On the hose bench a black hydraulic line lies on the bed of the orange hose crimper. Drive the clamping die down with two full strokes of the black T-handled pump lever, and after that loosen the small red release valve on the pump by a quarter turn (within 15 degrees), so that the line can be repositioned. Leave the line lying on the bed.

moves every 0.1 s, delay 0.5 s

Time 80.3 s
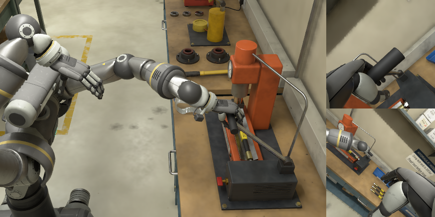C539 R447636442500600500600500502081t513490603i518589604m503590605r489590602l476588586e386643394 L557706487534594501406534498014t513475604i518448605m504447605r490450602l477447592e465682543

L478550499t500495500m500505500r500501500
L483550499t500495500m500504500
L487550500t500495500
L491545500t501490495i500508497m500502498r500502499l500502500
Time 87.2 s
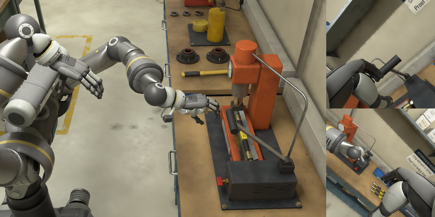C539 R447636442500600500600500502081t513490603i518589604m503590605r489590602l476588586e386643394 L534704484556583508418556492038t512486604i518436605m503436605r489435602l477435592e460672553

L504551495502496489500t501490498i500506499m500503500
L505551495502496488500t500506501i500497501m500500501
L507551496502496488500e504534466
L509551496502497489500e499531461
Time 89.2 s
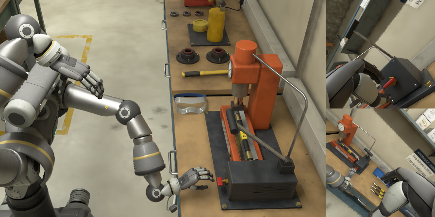C539 R447636442500600500600500502081t513490603i518589604m503590605r489590602l476588586e386643393 L541770478584549523453587487029t513481604i518440605m503440605r489440602l477438592e466717518

Lt500497500i500505500m500505500r500504500l500505500
L501500500t500497500i500499500m500505500r500504500l500505500
Li500499500m500499500r500504500l500505500
Lt500497501r500505500l500505500
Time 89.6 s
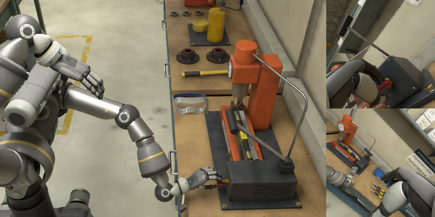C539 R447636442500600500600500502081t513490603i518589604m503590605r489590602l476588586e386643394 L550771479584549524453587487021t513478604i518444605m503444605r489443602l477442592e465721516

Lt500497500r500505500l500505500
Lt500496500r500499500l500505500
L500501500499500500500t500495498i500503499m500502499r500502499l499500500
L500501501497500500500t501482493i499510497m500506498r501504499l500496500
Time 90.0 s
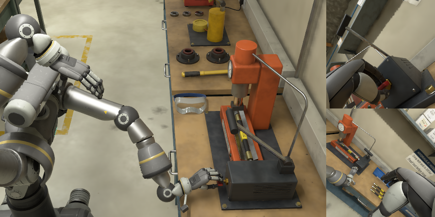C539 R447636442500600500600500502081t513490603i518589604m503590605r489590602l476588586e386643394 L551770479584548524453588488014t513473604i518446605m503447606r489449602l477450592e464722516

L500499501491500499500t504471485i499517494m500509497r501505498
L500499502484500499500t505466480i499518492m500511495r501507497
L500499502481500500500
L500499502481500500500t504467481
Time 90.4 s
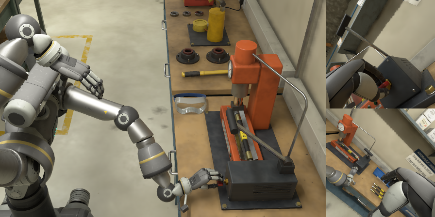C539 R447636442500600500600500502081t513490603i518589604m503590605r489590602l476588586e386643393 L551771479584548524453587488013t513471605i518446605m503446605r489449603l477455592e464722516

L500499502481500500500i500517493r501505498
L500499502480500500500
L500499502480500500500
L500499502481500500500
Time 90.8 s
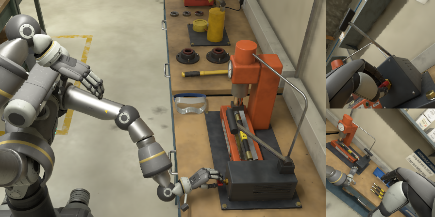C539 R447636442500600500600500502081t513490603i518589604m503590605r489590602l476588586e386643393 L551770479585551515454585473008t513469604i517449605m503447605r490450602l477450592e465721518

L500499503481500500500
L500499503481500500500
L500500503481500500500
L500500503480501500500e502494509
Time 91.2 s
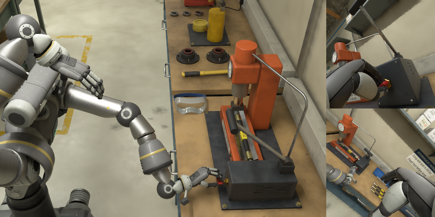C539 R447636442500600500600500502081t513490603i518589604m503590605r489590602l476588586e386643393 L551770479585552500455574450008t513468604i517449605m502447605r490450602l477450592e466721522

L500500503480501500500
L500500503481500500500
L500500503481500500500e502497511
L500501503481501500500
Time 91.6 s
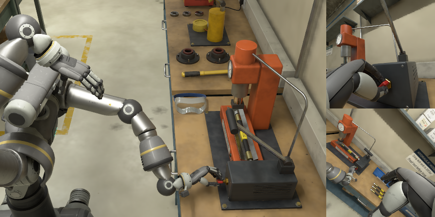C539 R447636442500600500600500502081t513490603i518589604m503590605r489590602l476588586e386643393 L551769480586549486456557431007t513468604i517449605m502448605r490450602l477450592e467720526

L500501503481501500500e502497511
L500501503481501500500
L500501503481501500500e501496509
L500501503481501500500t503468482r500504499
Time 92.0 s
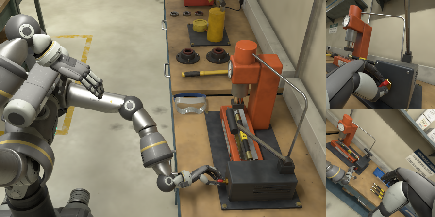C539 R447636442500600500600500502081t513490603i518589604m503590605r489590602l476588586e386643393 L551769480586542472456535417007t514468604i517449605m502448605r490450602l477450592e468719529

L500501503481500500500e501496507
L500502503482500499500e501495505
L500501502489501499500
L500501501496501500500
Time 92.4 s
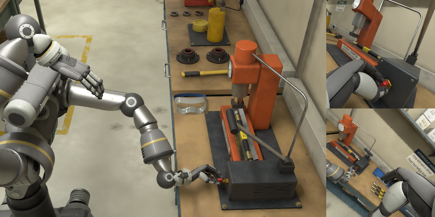C539 R447636442500600500600500502081t513490603i518589604m503590605r489590602l476588586e386643393 L551769481586532461456510411007t514468604i517449605m502448604r490451602l477450592e469718533

hold
hold
Lt502474487i500511496m501508497r500504499
Lt500490497i500504499m501503499r500501500
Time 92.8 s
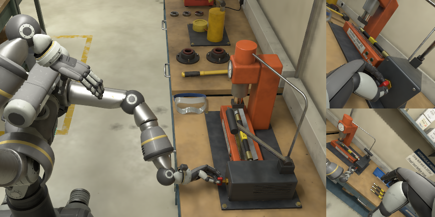C539 R447636442500600500600500502081t513490603i518589604m503590605r489590602l476588586e386643393 L551769481587520455456487411008t513469604i517450604m502448604r490450602l477450592e469717535

Lt500501500i500499500m500499500r500499500
Ll500499500
Lm499498500r500499500l500498500
Lt500500499i500499500r500498500l500498500
L500500500t500501499i500498500m500498500r500497500l500497500
Li500498500m500499500r500498500
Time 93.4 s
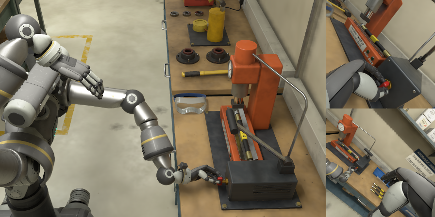C539 R447636442500600500600500502081t513490603i518589604m503590605r489590602l476588586e386643393 L551769481587520454456486411010t513471605i517449605m503448604r490449602l477450592e469717535

L499499501t500501500i500498500m500499500r500498500l500498500
L491498504t500508500i500494500m500496500r500494500l500493500
L481495507t500512501i500490501m501492501r500491500l500491500
L472490510t500514501i500488501m501489501r500490500l500489500e502481518
L466484512t500510500i501490500m501491500r500491500l500491500e501476520
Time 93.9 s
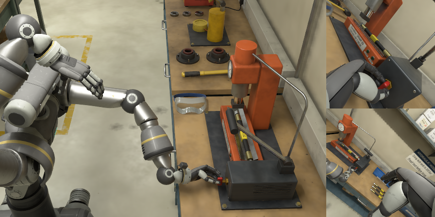C539 R447636442500600500600500502081t513490603i518589604m503590605r489590602l476588586e386643394 L551769481586519454456486411014t513473604i517447605m502445604r490446602l477447592e469717536

L465480513t500505500i501495500l500493500
L467477512i500499500
L475480508
L484484505
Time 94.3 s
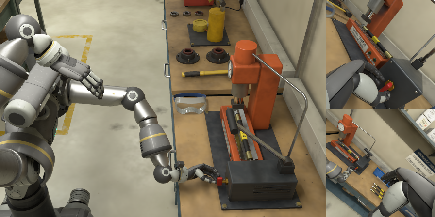C539 R447636442500600500600500502081t513490603i518589604m503590605r489590602l476588586e386643394 L545767484586519454456486412031t513482604i517439605m503439605r489439602l477439592e470712541

L492491502
L497497501
hold
hold
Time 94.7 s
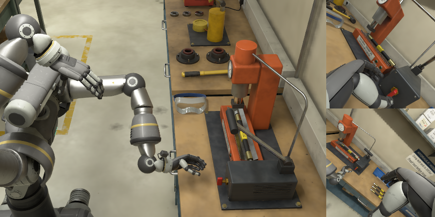C539 R447636442500600500600500502081t513490603i518589604m503590605r489590602l476588586e386643394 L530758489586519453455486412045t513489605i518432605m503432605r489432602l477431592e469703549

hold
hold
hold
hold
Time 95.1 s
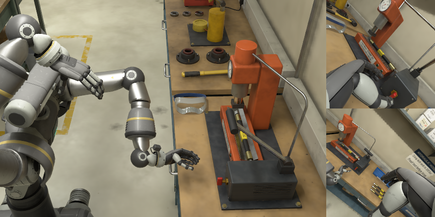C539 R447636442500600500600500502081t513490603i518589604m503590605r489590602l476588586e386643394 L527755490586519454456486412045t513490605i517433605m503432605r489432602l477430592e469701551

hold
hold
hold
hold
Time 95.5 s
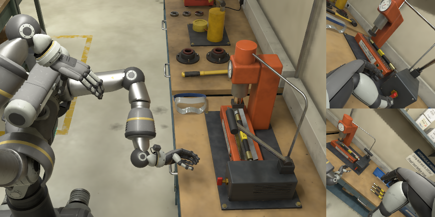C539 R447636442500600500600500502081t513490603i518589604m503590605r489590602l476588586e386643394 L527755490586519454456486412045t513490605i517433605m503432605r489432602l477430592e469701551

hold
hold
hold
hold
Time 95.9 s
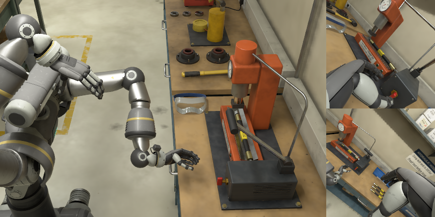C539 R447636442500600500600500502081t513490603i518589604m503590605r489590602l476588586e386643394 L527755490586519454456486412045t513490605i517433605m503432605r489432602l477430592e469701551

done
